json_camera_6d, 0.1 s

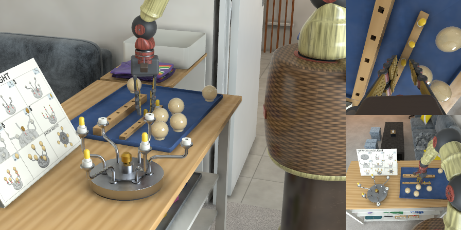R -93 -26 1964, 0 93 36, 100 -2 6, 30. Base. Camera 1602, 0 -93 -36
{"arm": {"position": [-0.093, -0.026, 1.964], "rotation": [-0.064, -0.359, 0.931, 0.998, -0.021, 0.061], "gripper": 0.030}, "base": [0.000, 0.000, 0.000]}

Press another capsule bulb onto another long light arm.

{"arm": {"position": [-0.093, -0.024, 1.965], "rotation": [-0.065, -0.360, 0.931, 0.998, -0.018, 0.063], "gripper": 0.030}, "base": [0.000, 0.000, 0.000]}
